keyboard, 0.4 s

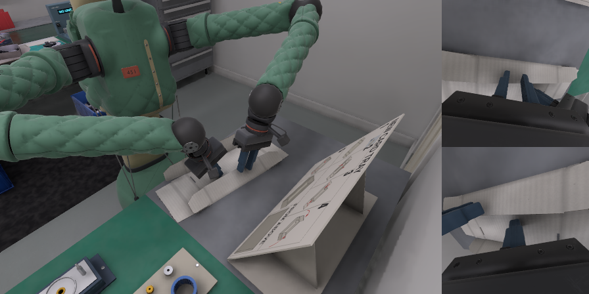R -17 571 538, 34 91 25, -72 42 -55, 0. L 64 544 537, -23 95 -21, -77 -31 -56, 25. Base. Camera 585, -1 66 76, 100 2 0

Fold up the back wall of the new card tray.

L> d1 r1
